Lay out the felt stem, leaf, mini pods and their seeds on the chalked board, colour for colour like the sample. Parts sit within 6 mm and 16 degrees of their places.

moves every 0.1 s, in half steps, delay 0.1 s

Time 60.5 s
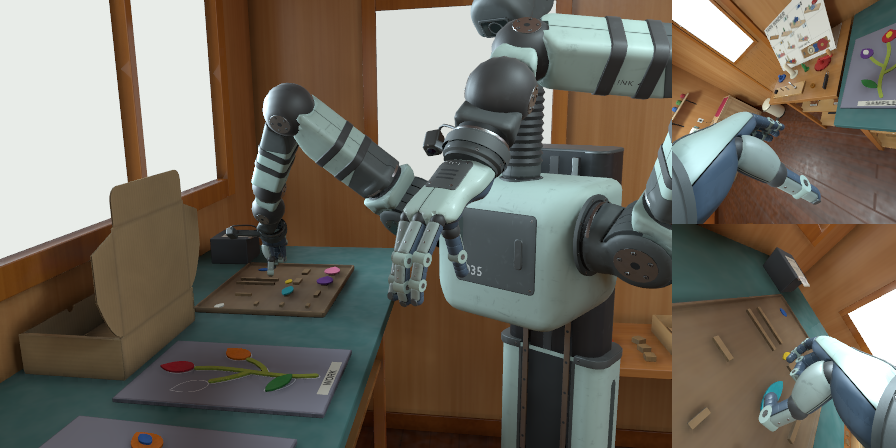C512 R462605603500600503512497599033t513508591i513570593m506536562r492534555e480510529 L524547394500600500572500569081t513510603i518411604m503411605r489410602e608499414

R537502528500556500500
R539500526500556500500
R539502524500554502500
R539504524500554502500
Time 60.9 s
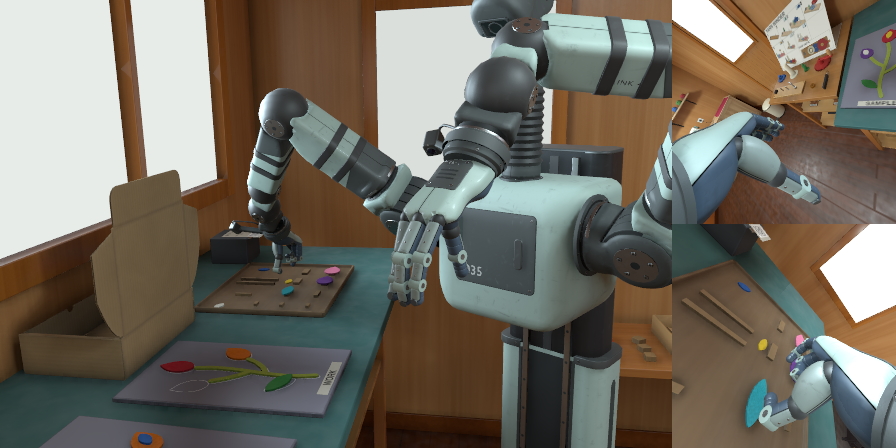C512 R470606609500600502552498585033t513508591i513570593m506536562r492534555e479511537 L523547394500600500572500569081t513510603i518411604m503411605r489410602e608499414

R538504522500556500500
R536504520500556500500
R535504516500554500500
R535504516500554500500
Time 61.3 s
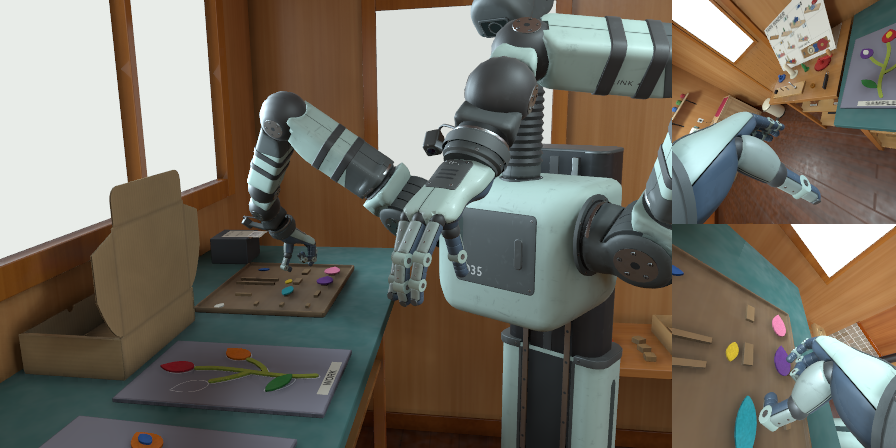C512 R478607613501600502583498556033t513508591i513570593m506536562r492534555e478513548 L523547394500600500572500569081t513510603i518411604m503411605r489410602e608499414

R533506514500554500500
R531508513500554500500
R528508509500554500500
R526510508500556500500
